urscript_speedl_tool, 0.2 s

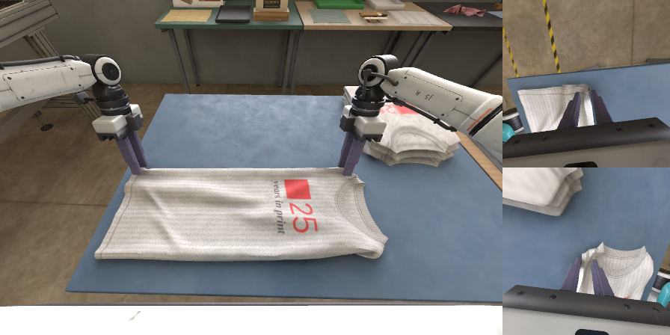R 278 456 346, 0 95 -30, 0 -30 -95, 26. L -332 456 350, 0 95 -30, 0 30 95, 28. Base. Head 0 53. Camera 483, 0 80 61, 100 0 0

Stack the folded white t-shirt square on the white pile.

speedl(in_tool([0.000, 0.002, -0.071, 0.13, 0.00, 0.00]), a=5) # right
rq_move(203) # right
speedl(in_tool([-0.001, -0.003, -0.067, -0.14, 0.00, 0.00]), a=5) # left
rq_move(199) # left
set_base([0.000, 0.000, 0.00])
set_head([0.00, 0.00])
